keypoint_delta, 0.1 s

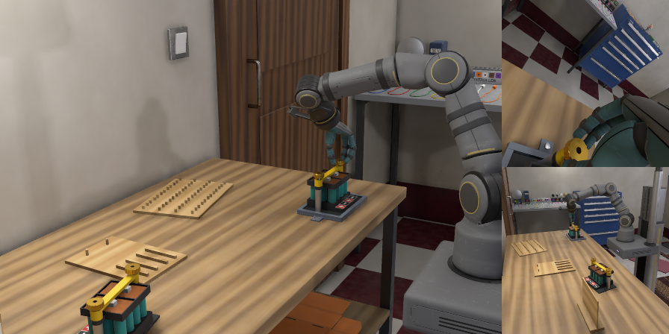R 210 467 1513, 0 100 0, 83 0 56, 22, tips 13 22 104, 20 57 106, 5 56 105. Base. Camera 573, -1 30 95, 100 3 0

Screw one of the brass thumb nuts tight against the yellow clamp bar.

R500499501512500482486500517t500498500i500503500m500503500 B500500500
